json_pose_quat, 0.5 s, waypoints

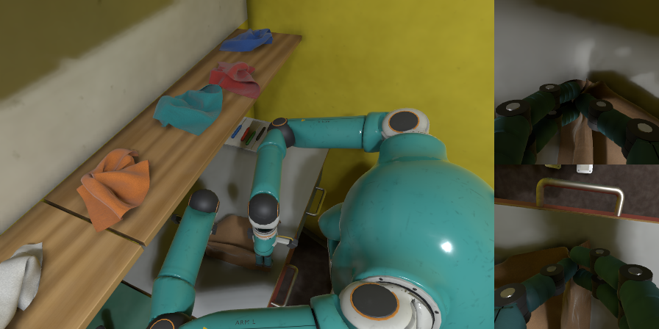R 308 70 871, -1 1 -100, -16 99 1, 0, tips 0 -8 146, 12 3 147, -12 4 147. L 511 102 874, 26 0 -96, 17 -98 5, 0, tips 0 8 146, 12 -5 147, -12 -4 148. Base. Camera 141 428 1659, 34 -61 -71, -91 -42 -7
{"right": {"position": [0.308, 0.070, 0.871], "rotation": [0.005, 0.083, -0.997, -0.005], "gripper": 0.000, "thumb": [0.000, -0.008, 0.146], "index": [0.012, 0.003, 0.147], "middle": [-0.012, 0.004, 0.147]}, "left": {"position": [0.511, 0.102, 0.874], "rotation": [0.013, 0.987, 0.087, 0.133], "gripper": 0.000, "thumb": [0.000, 0.008, 0.146], "index": [0.012, -0.005, 0.147], "middle": [-0.012, -0.004, 0.148]}, "base": [0.000, 0.000, 0.000]}

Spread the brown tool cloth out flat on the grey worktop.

{"right": {"position": [0.311, 0.048, 0.899], "rotation": [-0.002, 0.166, -0.986, -0.003], "thumb": [0.000, 0.000, 0.143], "index": [0.012, -0.005, 0.144], "middle": [-0.012, -0.004, 0.144]}, "left": {"position": [0.506, 0.111, 0.902], "rotation": [0.039, 0.959, 0.162, 0.227], "thumb": [0.000, -0.001, 0.142], "index": [0.012, 0.002, 0.144], "middle": [-0.012, 0.004, 0.144]}}
